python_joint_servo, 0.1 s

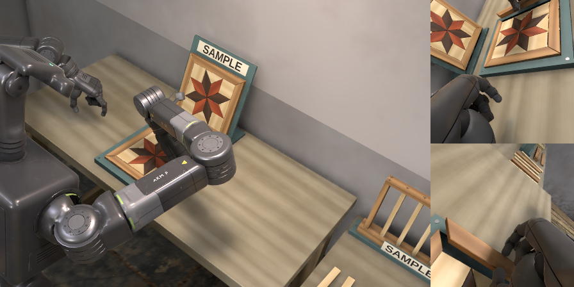R joints 114 19 -102 99 -89 116 -14, 481 -131 46, 3 0 -100, -1 -100 0, 10, tips 18 29 107, 18 63 108, 6 45 63, -10 42 56, -22 42 51. L joints 123 71 -105 121 103 -55 -7, 445 218 72, -1 0 -100, -58 82 0, 46, tips 14 -5 123, 15 -89 123, 7 -43 74, -10 -40 66, -22 -39 60. Torso joints 167. Base. Camera -311 -770 1074, 62 41 -67, 63 -77 10
right.servo_j([1.998, 0.340, -1.787, 1.722, -1.547, 2.030, -0.241])
right.gripper.move(0.010)
right.move_thumb(0.018, 0.029, 0.107)
right.move_index(0.018, 0.063, 0.108)
right.move_middle(0.006, 0.045, 0.063)
right.move_ring(-0.010, 0.042, 0.056)
right.move_little(-0.022, 0.042, 0.051)
left.servo_j([2.142, 1.234, -1.832, 2.105, 1.804, -0.956, -0.121])
left.gripper.move(0.046)
left.move_thumb(0.014, -0.005, 0.123)
left.move_index(0.015, -0.089, 0.123)
left.move_middle(0.007, -0.043, 0.074)
left.move_ring(-0.010, -0.040, 0.066)
left.move_little(-0.022, -0.039, 0.060)
torso.move(0.167)
base.move(0.000, 0.000, 0.000)

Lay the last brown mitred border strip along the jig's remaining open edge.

right.servo_j([1.997, 0.340, -1.788, 1.726, -1.551, 2.028, -0.247])
right.gripper.move(0.000)
right.move_thumb(0.018, 0.035, 0.103)
right.move_index(0.019, 0.055, 0.104)
right.move_ring(-0.011, 0.042, 0.056)
right.move_little(-0.021, 0.041, 0.052)
left.servo_j([2.142, 1.233, -1.833, 2.105, 1.803, -0.956, -0.119])
left.gripper.move(0.045)
left.move_little(-0.021, -0.039, 0.060)
